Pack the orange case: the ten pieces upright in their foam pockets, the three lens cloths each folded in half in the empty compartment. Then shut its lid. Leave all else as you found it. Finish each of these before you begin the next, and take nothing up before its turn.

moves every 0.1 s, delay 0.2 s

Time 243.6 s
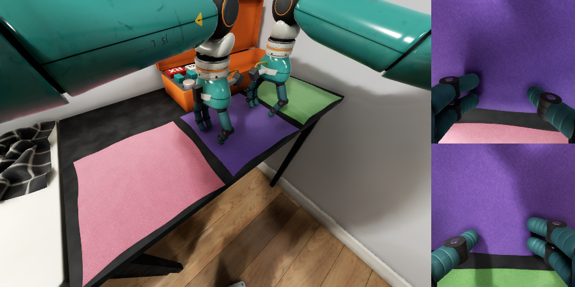C548 R540567346500600500439500579050t500466645i512532646m488532646e586518287 L501567316500600500561500420049t500534645i512467647m488467647e455508257 E480548

hold
Rm500501500 L500501500
Rm500501501
R500501500i500501500 L500502500
Rm500502501
hold
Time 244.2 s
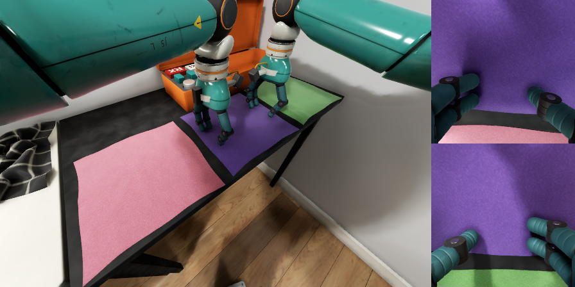C548 R540567346500600501439499579050t500466645i512533646m488533646e587519287 L501568316500600500561500420049t500534645i512467646m488467646e455508257 E480548

hold
Rt500505500i500495500m500496500 Lt500495500i500505500m500505500
Rm500495500
Lt500495500
Rt500505500i500495500m500495500 Lt500495500i500505500m500505500
Rt500505500i500496500m500495500 Lt500495500i500505500
R501502499i500496500m500499500 Lt500495500i500505500m500505500
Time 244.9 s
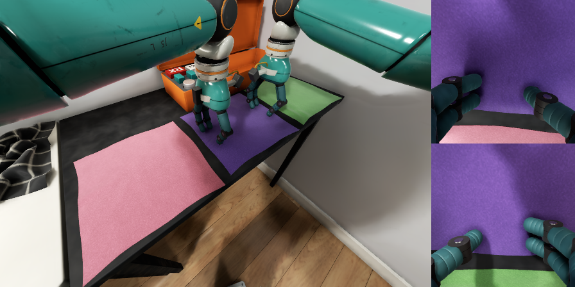C548 R540567346500600501439499579042t500471645i512528646m488531647e586518287 L501568316500600501561500420042t500529646i512471647m488468647e455508257 E480548

Rt500505500i500496500m500499500 Lt500495500i500505500
Rt500504500i500496500m500499500 Lt500495500i500505500
Rt500504500i500496500m500499500 Lt500495500i500505500m500501500
Rt500504500i500496500m500499500 Lt500494500i500505500
Rt500504500i500496500m500499500 Lt500494500i500505500
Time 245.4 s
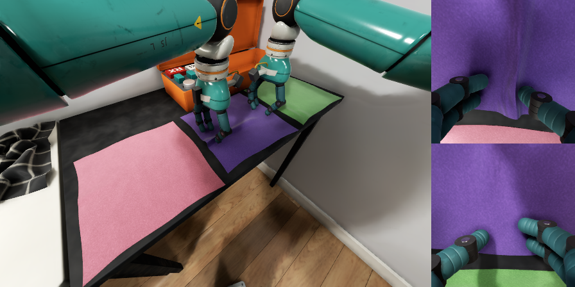C548 R540567346500600501439499579032t500478645i512522646m488532647e587519287 L501568316500600500560500420033t500524646i512478647m488469647e455508257 E480548

Rt500504500i500496500m500500501 Lt500494500i500505500m500501500
Rt500504500i500496500 Lt500493499i500505500
Rt500504500i500496500 Lt500493499i500505500
Rt500504500i500496500 Lt500493499i500505500
Rt500504500i500496500 Lt500494500i500505500
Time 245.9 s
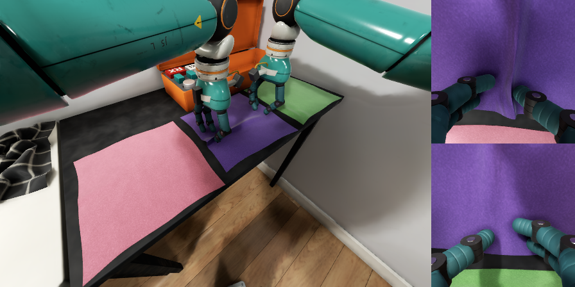C548 R540567346500600501439499579024t500484645i512516646m488532647e587519287 L501568316501600500560500420023t500517646i512485647m488469647e455508257 E480548

Rt500504500i500496500 Lt500495500i500505500
Rt500504500i500496500 L500502500t500495500i500506500
Rt500504500i500496500 Lt500494500i500501500
Rt500504500i500496500 Lt500495500
Rt500504500i500496500 Lt500495500
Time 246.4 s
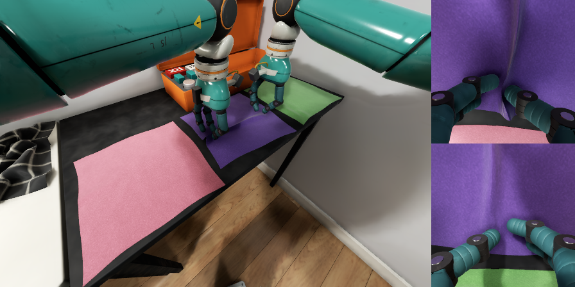C548 R540567346500600501439499579015t500490645i512511646m488532647e587519287 L501568316500600501561500420013t500509646i512488647m488469647e455508257 E480548

Rt500504500i500496500 Lt500494500
Rt500504500i500495500 Lt500496498i500505498m500504499
Rt500504500i500495500 Lt500490494i500511496m500509498
Rt500504500i500495500 Lt500485491i500515494m500514497
Rt500504500i500495500 Lm500513497
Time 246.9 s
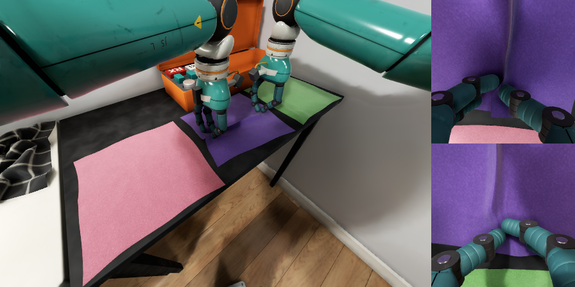C548 R540567346500600501439499579007t500495645i512505647m488532647e587519287 L501568316501600500561500420005t500503645i512490646m488471646e455508257 E480548

Rt500506497i500495498m500494499
Rt500512494i500490495m500488498 Li500514495
Rt500516491i500486493m500484496 Lt500488494
Rm500488497 Lm500502500
Ri500485493 Li500515494
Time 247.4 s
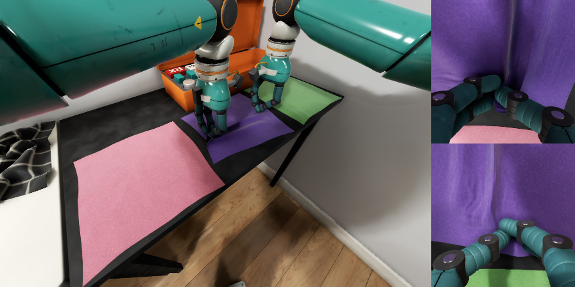C548 R540567346500600501439499579000t500501644i512504647m488522645e586519287 L501568316501600500560500420000t500500643i512489647m488483643e455508257 E480548

Rt500511493 Lt500489494
Rt500511494i500484493m500498500 Lt500489494i500516494m500502500
Rm500499500
hold
Rm500499500
R500500500500500500500 L500500500i500516493
hold
Ri500483493 Lt500490495m500503499
hold
Rm500499500 Li500517493
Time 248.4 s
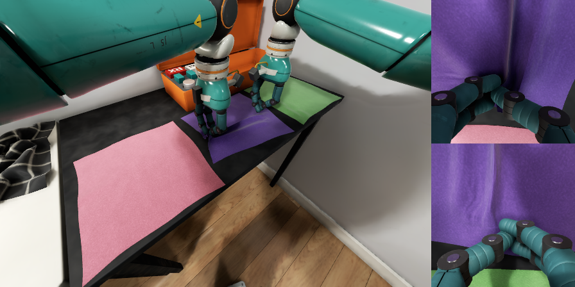C548 R540567346500600501439499579000t500503643i512503648m488515644e587519287 L501567316500600500561500420000t500496642i512489648m488484644e455508257 E480548

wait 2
R499498500m500498499 L500501500t500490494
R499496499
hold
Rm500499500
R500501500
Rt500507494i500488493
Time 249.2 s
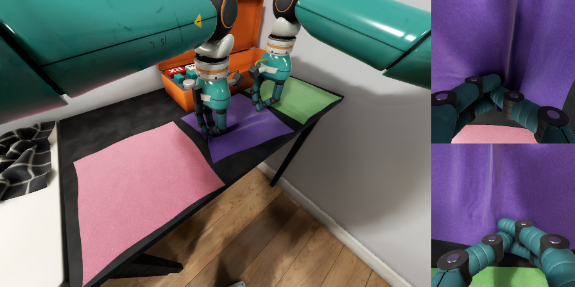C548 R540566346500600501439499579000t500503643i512503648m488514644e587518288 L501567316500600500561500420000t500496642i512489648m488484644e455508257 E480548

Rt500500497i500494495m500504501
Rt500495500i500499498m500509502
Rt500489503i500506501m500512503
Rt500469506i500525505m500523504
Rt500449504i500548503m500532502
Rt500450500i500549499m500531500
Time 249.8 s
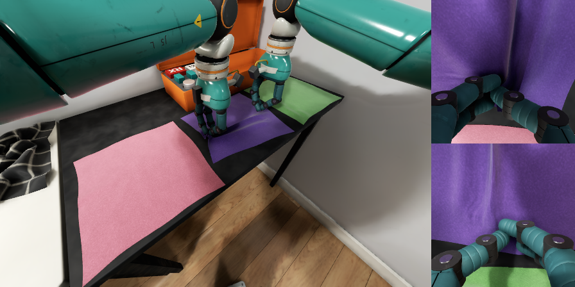C548 R540566346500600501439499579011t500490646i512509648m488527647e586518288 L501567316501600500561500420000t500496642i512489648m488484644e455508257 E480548

hold
hold
hold
hold
Rt500500499i500500499
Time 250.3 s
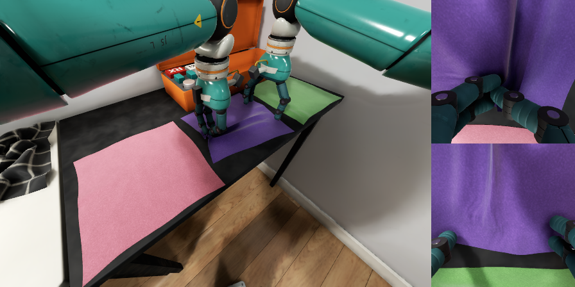C548 R540566346500600501439499579099t500441646i512557647m488557647e586518288 L501567316501600500561500420000t500496642i512489648m488484644e455508257 E480548

Rt500501500
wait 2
R498501498
R496502497
R496504498
R498505499
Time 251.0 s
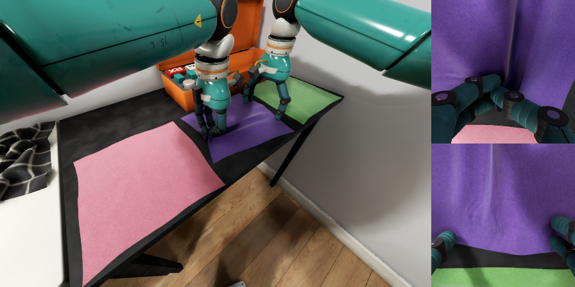C548 R539566345500600500439499579098t500442646i512557646m488557647e586519287 L501567316501600500561500420000t500496642i512489648m488484644e455508257 E480548

hold
R501502500
hold
R501501500499500499500
hold
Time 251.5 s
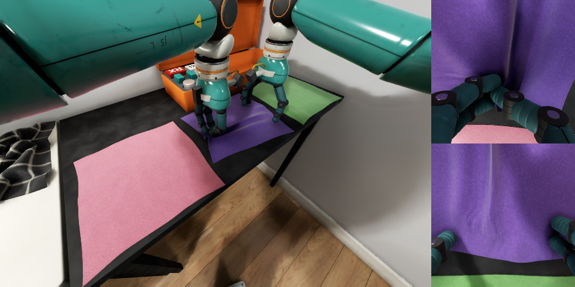C548 R538567345499600501439499579099t500442646i512557646m488558647e586519287 L501567316501600500561500420000t500496642i512489648m488484644e455508257 E480548

hold
Rt500504500i500495500m500496500
Rt500511500i500487500m500488500
Rt500511500
Rt500508500i500487500m500487500
Rt500505500i500488500m500487500
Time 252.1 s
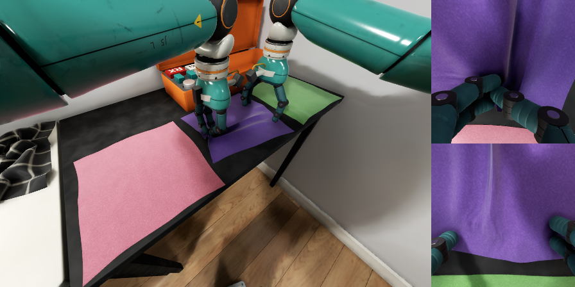C548 R538567345500600501439499579087t500448646i512551646m488554646e586519287 L501567316501600500561500420000t500496642i512489648m488484644e455508257 E480548

Rt500504500i500494500m500488500
Rt500505500i500495500m500494500
Rt500506500i500496500m500495500
Rt500498500i500497500m500497500
Rt500506499i500490499m500489499
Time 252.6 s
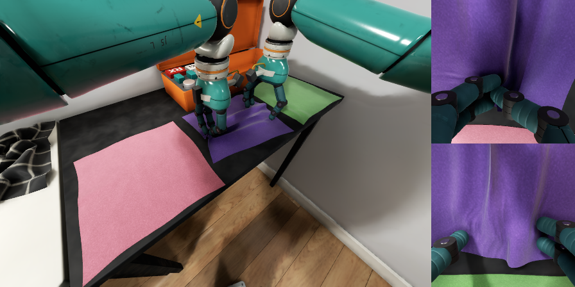C548 R538567345500600501439499579069t500457646i512542646m488543646e586519287 L501567316501600500561500420000t500496642i512489648m488484644e455508257 E480548

Rt500513498i500484499m500484499
Rt500516497i500484498m500483498
Rt500499501i500503501m500502501
R500501500i500509501m500508501
Ri500512502m500512502
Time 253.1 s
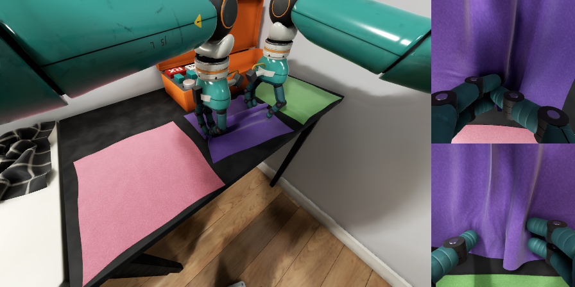C548 R538567345500600500439500579041t500470644i512528645m488529645e586519287 L501567316501600500561500420000t500496642i512489648m488484644e455508257 E480548

Ri500511501m500511501
Ri500510501m500509501
Ri500509501m500508501
Ri500508501m500507501
Rm500507501
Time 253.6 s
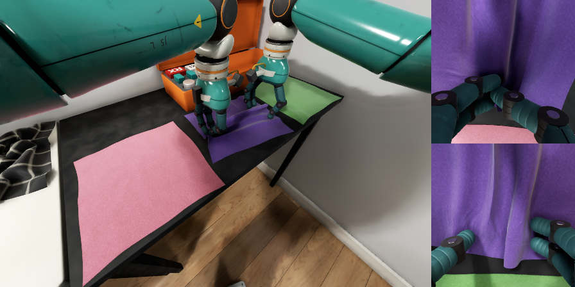C548 R538567345500600500439500579058t500462646i512537646m488537646e586519287 L501567316501600500561500420000t500496642i512489648m488484644e455508257 E480548

hold
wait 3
Rt500495499i500509500m500510500 L500502501t500491495
Rt500487499i500519499m500520499 L500503501t500502499i500508496m500498500
Rt500479499i500529497m500531497 L500503500t500523503i500490499m500489502
Rt500483500i500529496m500530496 Lt500532503i500478499m500483502
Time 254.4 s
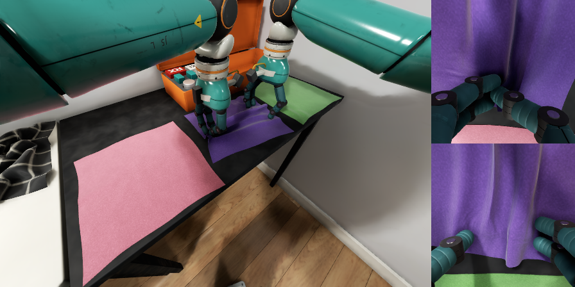C548 R539567345500600500439500579070t500457645i512544647m488544647e586519287 L501567316500600500561500420000t500496642i512490648m488484644e455508258 E480548

Ri500522496m500524496 Lt500537503i500474500m500484502
Ri500499500m500509498 Lt500527501i500474500m500488501
Ri500490503m500494502 Lt500520499i500479499m500491501
Ri500487503m500487503 Lt500514499i500485499m500493501
Rt500503500i500495502m500493503 Lt500511500m500493501
